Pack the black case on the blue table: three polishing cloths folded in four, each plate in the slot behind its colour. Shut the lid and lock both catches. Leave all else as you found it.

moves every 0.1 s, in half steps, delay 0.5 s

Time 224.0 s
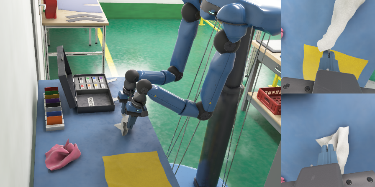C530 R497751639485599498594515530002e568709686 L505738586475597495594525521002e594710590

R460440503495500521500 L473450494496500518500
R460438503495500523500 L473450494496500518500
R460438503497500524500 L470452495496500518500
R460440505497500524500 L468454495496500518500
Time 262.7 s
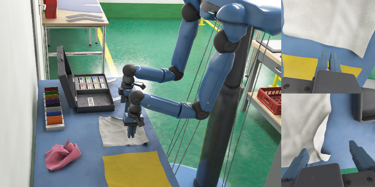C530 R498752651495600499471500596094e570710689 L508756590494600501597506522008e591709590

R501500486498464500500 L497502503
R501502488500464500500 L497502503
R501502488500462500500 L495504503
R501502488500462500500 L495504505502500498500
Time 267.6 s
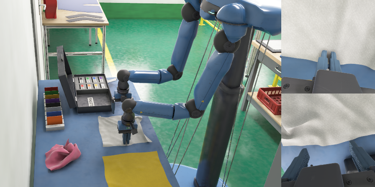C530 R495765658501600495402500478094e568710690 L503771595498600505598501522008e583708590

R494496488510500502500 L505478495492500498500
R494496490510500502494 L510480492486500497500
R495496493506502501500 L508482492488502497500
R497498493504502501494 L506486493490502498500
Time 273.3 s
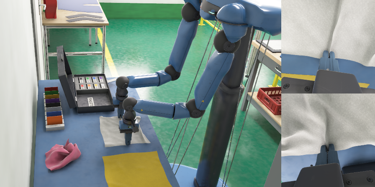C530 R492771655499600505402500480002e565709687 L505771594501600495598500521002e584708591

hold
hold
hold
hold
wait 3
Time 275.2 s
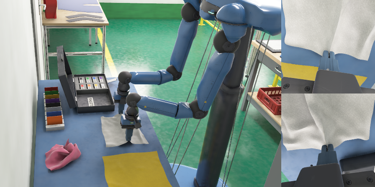C530 R493760654492600501402492480002e569710689 L505760592492600496597509521002e590709591

R530458466495512513500 L502458464501514515500
R530458468494512515500 L502458464500514516500
R528460467494512515500 L500458463502514517500
R528462465495512513500 L500462463503514515500
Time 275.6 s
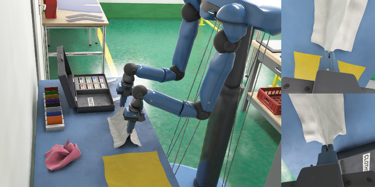C530 R494748652484599496403483482002e572710691 L506748590483599497597517519002e593710590

R527470461497512512500 L497470458501514513500
R523478454498512510500 L494480455500514510500
R520488447498514508500 L491488451500514508500
R519496445499514504500 L490496446501514506500
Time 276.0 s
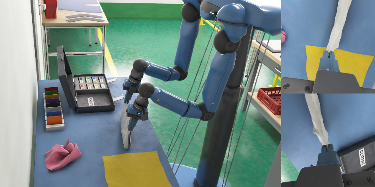C530 R500739645472596495404472491002e577710692 L506739582471596501595529509002e597710589

R517500442501514504500 L488500444499514504500
R517500442501514504500 L488500446499512504500
R519498443499512504500 L490500446501512504500
R519498443499512504500 L490498446501514504500
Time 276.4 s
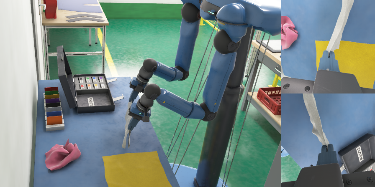C530 R506732636462593495407462501002e577710692 L505732573462592506592538499002e598710588

R519498443501514504500 L489498448499514504500
R519498443502514502500 L489498450499514504500
R515500452500510502500 L491498459501512504500
R510500465500508502500 L493500470500508502500
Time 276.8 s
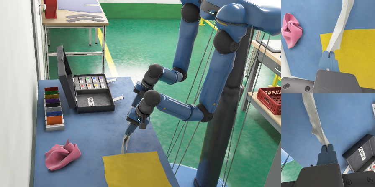C530 R510731623458591501410459512002e574710685 L503731561459591510590542489002e594710585

R506498483 L495500485
L501498496
L502498502500500502500
hold
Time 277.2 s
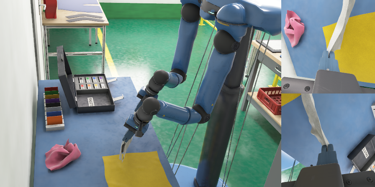C530 R514731610456590506413456521002e571708674 L500731549458589515587545480002e588708580

R500500500
hold
hold
R498500500
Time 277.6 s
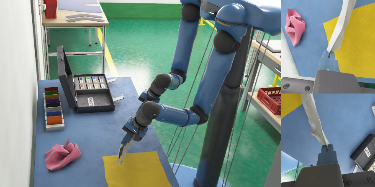C530 R516731605456589507414455524002e570706670 L499731545458589517586545476002e586708577

L500498500
hold
hold
hold
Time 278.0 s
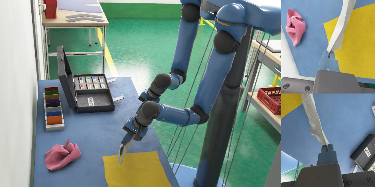C530 R516731605456589507414455524002e570706671 L499731545457589517586546476002e586708578

B499501497
B497506489
B494513477
B491520465
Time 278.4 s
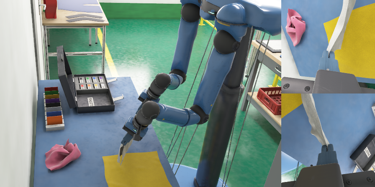C530 R515731605456589507414455524002e570706670 L499731545457589517586546476002e586708577

R503498494 B489526455
B487532447
B485536439
B484539433
B484541429
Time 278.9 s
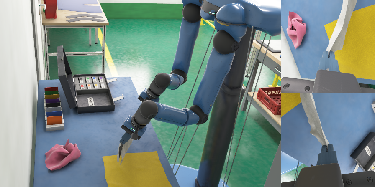C530 R516731607456589508415455527002e573706669 L497731547458589518585546473002e585708576

B484542427
B484542428
B484540431
B485537435
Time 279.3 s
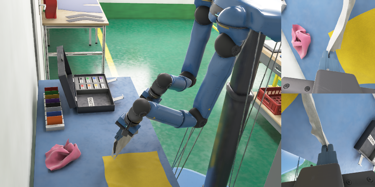C530 R519731610458589516420455540002e585706663 L491731554461589525579546460002e582708569

B487533442
B488529451
B490523461
B493516471
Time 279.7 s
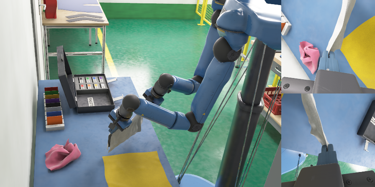C530 R523731615462589525431455557002e600706651 L484731566468589533568546443002e576708560

B496509482
hold
hold
hold
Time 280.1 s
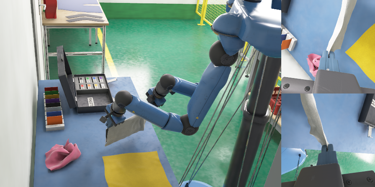C530 R528731617467589531443455568002e610706640 L480731577474589538557546432002e570708554

hold
hold
hold
hold
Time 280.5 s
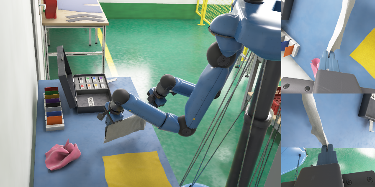C530 R529731618469589533447455572002e612706636 L479731580477589540553546429002e568708553

hold
hold
hold
hold
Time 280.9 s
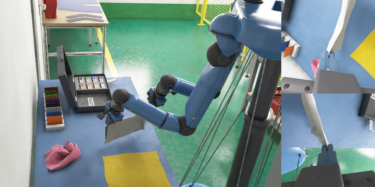C530 R529731619469589533447455572002e612706636 L479731581477589540553546429002e568708553

hold
hold
hold
R504512505 L501512506497500499500
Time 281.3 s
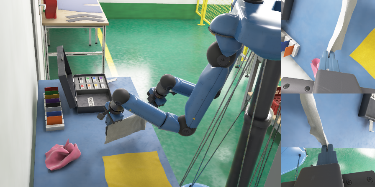C530 R529731618469589533447455572002e612706636 L479731581477589540553546429002e568708553

R508524507497502499500 L501524511496502497500
R510534513495504498500 L502532519496504495500
R514536520495506498500 L503534525496506495500
R515528526496508495500 L504528538494508496500
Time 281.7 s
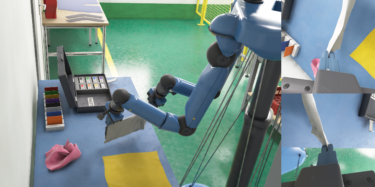C530 R529731618469589533447455572002e612706636 L479731581477589540553546429002e568708553

R516516530496508495500 L504516547494508496500
R516512534494510496500 L504512551495510498500
R516512534494510496500 L504512551495510498500
R515512533494510496500 L504512551494510496500
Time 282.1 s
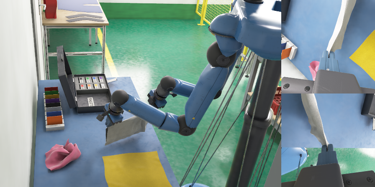C530 R531736620471590532447457573002e615707638 L480736583479590538553543427002e568708554

R513512532496510495500 L502512552494510496500
R510514531496510495500 L500514551495510498500
R509514529496512495500 L499514549495510498500
R509516529496512495500 L499514549493510499500
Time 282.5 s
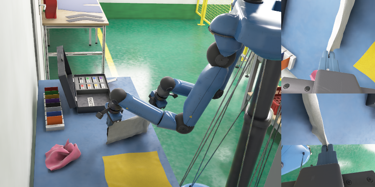C530 R534741627476593529452462579002e619709642 L481741594485592535548538421002e565707558

R509516529494510496500 L499514549493510499500
R506520528494510496500 L498520547495508498500
R502526528496510497500 L494524545496508500500
R501528526496510497500 L494526543496510500500
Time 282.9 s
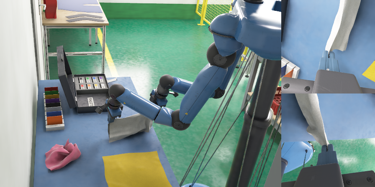C530 R537743634480594528456466583002e621709644 L481744605489594532543533416002e561706561

R500528524495510498500 L494528543494508501500
R498528525495508498500 L494528543494508501500
R501528526496508497500 L494528545496508500500
R499528527496508497500 L494528543496508500500
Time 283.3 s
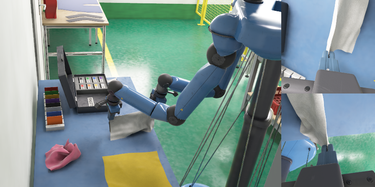C530 R539748640486596525463472588002e622709645 L480748616492596528537528412002e557703567

R498530528496508497500 L495528540496506500500
R497530526496508497500 L493530541496506500500
R497530526496506497500 L493532541496506502500
R498530528496506497500 L493530541496506502500
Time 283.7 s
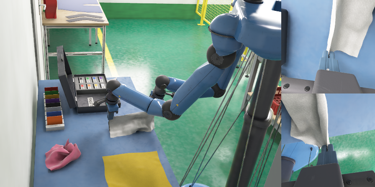C530 R539754646490597522469476592002e622709647 L479754625494597524531524408002e552700572

R498530528497506499500 L495530540496506500500
R498526523497504499500 L496524533496504502500
R500518518497504499500 L498516523498504501500
R500508509 L499508512
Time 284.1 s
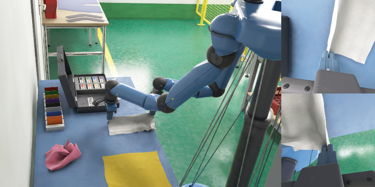C530 R538761652493598520474479594002e621709648 L477761635496598520526521406002e546695580

hold
hold
hold
R500500500
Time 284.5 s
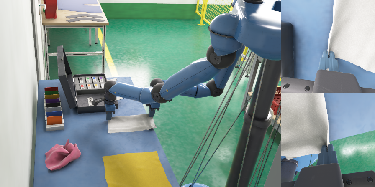C530 R538768658496598518477482596002e620709649 L476768643496598517522518404002e540687588

hold
hold
R505500502 L505502502
R512502501 L512504503
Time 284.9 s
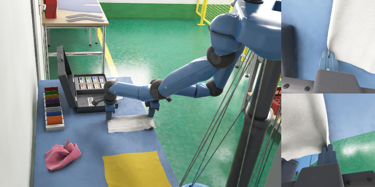C530 R537769659496598517478482596002e620709649 L476769645496598517521517404002e538684590

R514504502 L515504504
R515504504 L514504502
L508502503
hold
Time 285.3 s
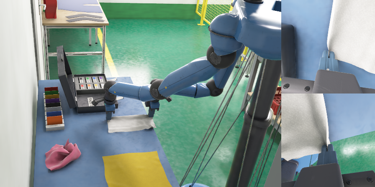C530 R538769659496598517478482596002e620709649 L476769645496598517521517404002e538684590

L500500500
hold
hold
R502498499500500500520 L500500500500500500520
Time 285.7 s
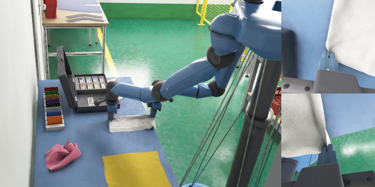C530 R541770660496598517478482596002e622709649 L479770646496598517521517404002e541687589

hold
hold
hold
R500500500 L500500500
hold
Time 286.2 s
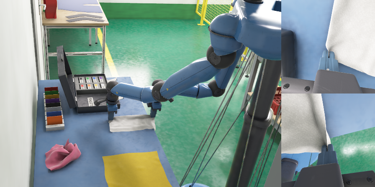C530 R540770660496598517478482596002e623709649 L479770646496598517521518404002e541687589

hold
hold
R500500500
hold
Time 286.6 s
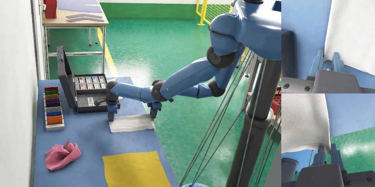C530 R541770660496598517478482596022e623710649 L479770646496598517521517404022e541687589

R501502502 L501500502
hold
R499500503 L499500503
R497500508 L497500508
R496500515 L497500517
R494498520 L495500522
R495496522503500501500 L496498520503500501500
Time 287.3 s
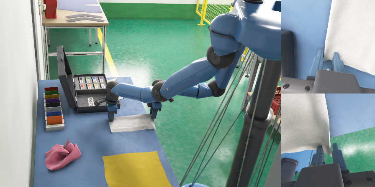C530 R541770660496598517478482596022e623710649 L479770646496598517521517404022e541687589

R496486515505500502500 L498486514505500502500
R499472507505500502500 L497470508505500502500
R502452499507500501500 L500452500507500501500
R504442494509500500500 L503442492510498502500
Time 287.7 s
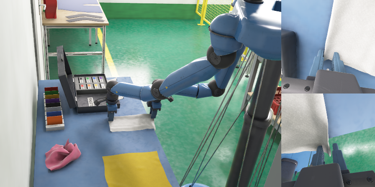C530 R540770662496598517478482596022e622709650 L478770649496598517521517404022e538682593

R505454491508496503500 L512454483510496502500
R507470492509490505500 L519472475509492500500
R511472490513486505500 L530474466513488500500
R514466487516484506500 L538466458516484501500
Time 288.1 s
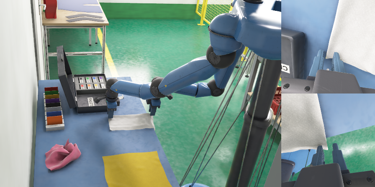C530 R539767665495598520479479596022e622709650 L478767651495598520521520404022e539684592

R514462482515482508500 L541464452517482503500
R512464483516480510500 L542464454518484505500
R506472489518480509500 L539472462520484504500
R497482495515482508500 L532482469518482505500
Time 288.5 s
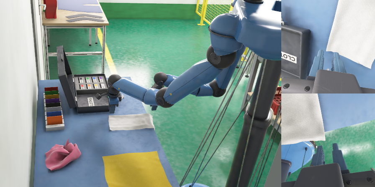C530 R540757664492596526476473593022e624710649 L480757648493596527524527407022e547693584

R490492502515482508500 L526492481516482506500
R485498505516482510500 L523498487516484506500
R485500505516482510500 L522500490517484508500
R484500503516482510500 L520500491518484509500
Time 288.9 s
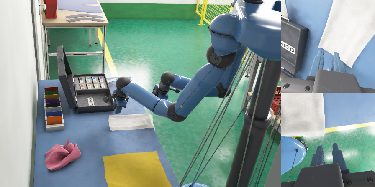C530 R543749660482592536465460585022e632710649 L489749638487592538534540415022e562704571

R484500503515482513500 L520500491516484510500
R484500503515482513500 L523500492516482510500
R483498501513480514500 L522502494516482510500
R485500501513480514500 L520502495515484513500
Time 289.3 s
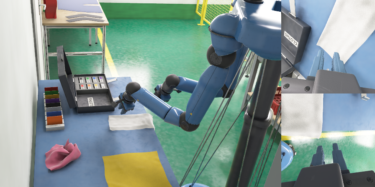C530 R541746660470585543457447574022e636710649 L495746633477585547543552426022e574709562

R485500501513482514500 L520500495515484513500
R484500499513482514500 L520500495514482511500
R485500496511482515500 L519498498513482514500
R485498496511480515500 L519500498513484514500
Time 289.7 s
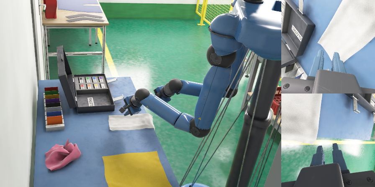C530 R537746661456576548453435560022e641710650 L500746631465577554547564440022e586710554

R485498496511480515500 L519500498513484514500
R485500496509482515500 L520500500511484515500
R487502495510482517500 L520502500511484515500
R487500495510482517500 L518500500511482515500
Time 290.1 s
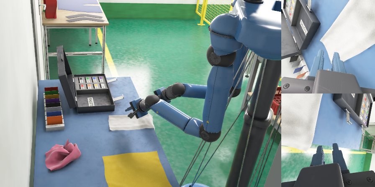C530 R534747661442566548452425546022e646710651 L504747630451567556548574454022e595710547

R488498493509480515500 L517500503512482516500
R489498492509482515500 L515500504509484515500
R490500493507486514500 L512500503508488512500
R493500494505488511500 L510498502507490510500
